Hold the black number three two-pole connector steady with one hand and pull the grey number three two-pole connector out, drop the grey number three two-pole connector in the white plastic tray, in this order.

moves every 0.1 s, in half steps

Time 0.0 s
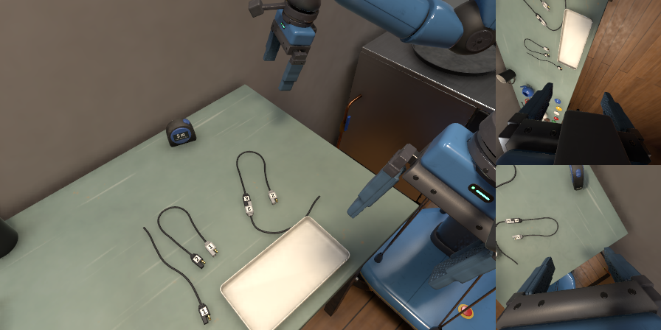C551 R509615407472596502471490595094e600586396 L533585288464593497570525434094e625566302

R500500500500500500460 L500500500500500500460
R499498493500494500460 L496502509504494502460
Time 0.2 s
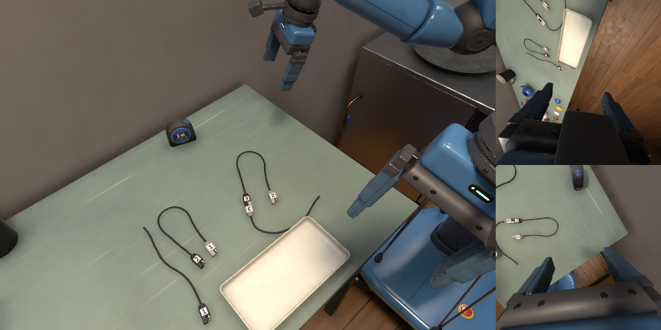C551 R509615407472596502470490595094e600586396 L533585288464593497571525434094e625566302

R493496481501482498460 L487504523508486501460
R484494462503464497500 L477512545516472503500
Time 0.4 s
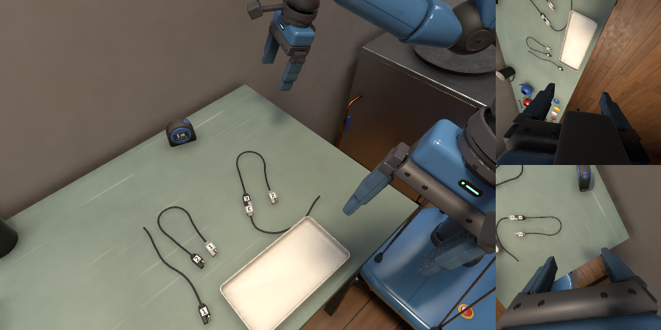C551 R508615404473596500461489592077e599586396 L531586292464593499575529441080e624566303

R476492441503446497460 L463518567528456506460
R471488429503434499466 L454524582535448505463
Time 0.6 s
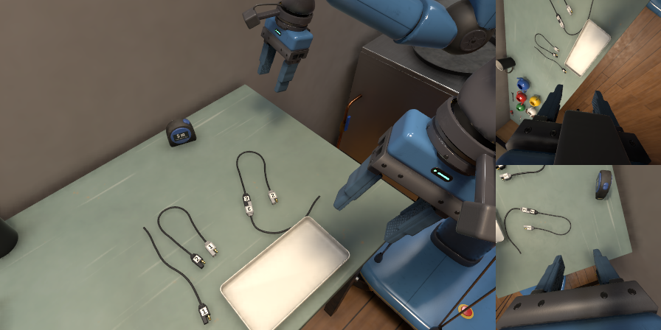C551 R505614397474596495441488580048e596585396 L527588300461592503584536460051e623565306

R469486424502428501500 L451524588536446503500
R468486420498426499500 L453522589536448503500
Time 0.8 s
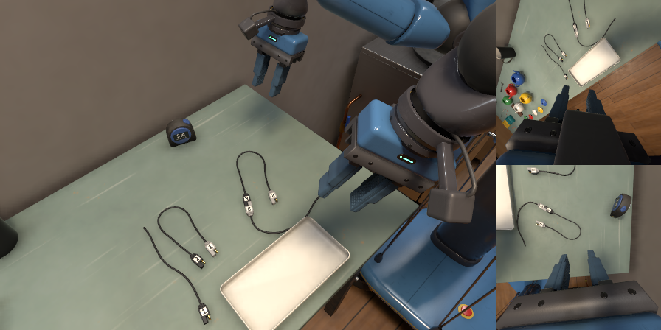C551 R501612388476596489421488560036e592584395 L521591310460591507590541483036e621564309

R468486415495428498500 L454520587537454501500
R470484412486432496500 L457520584538462500500
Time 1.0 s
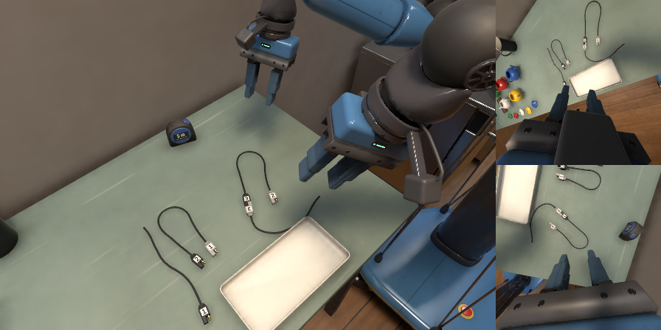C551 R498611378482596480408490537036e585583394 L516594319458590513591542504036e619562312

R470482407480434491500 L458520582536468499500
R470482407476436489500 L460520578534470498500
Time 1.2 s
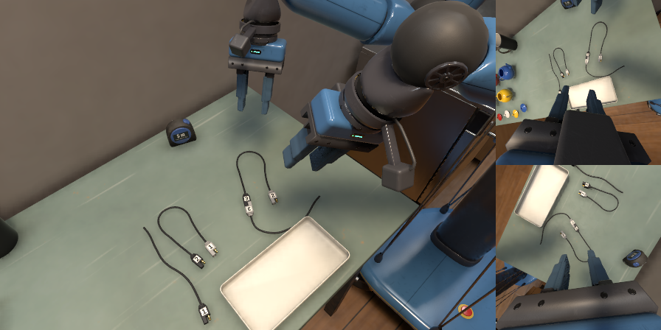C551 R495609368492595469401496513036e577580393 L512596328457588520590540520036e616559314

R471482410474442490500 L460518574533472495500
R476484427475454493500 L468514560527480495500
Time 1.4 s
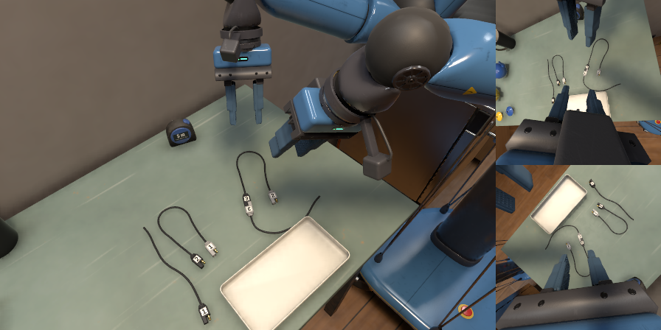C551 R491607358503591460400500492036e568575391 L507598336457586526588534534036e613556316

R485488451480468495500 L479508541519486498500
R492492474489484499500 L490502522509492500500
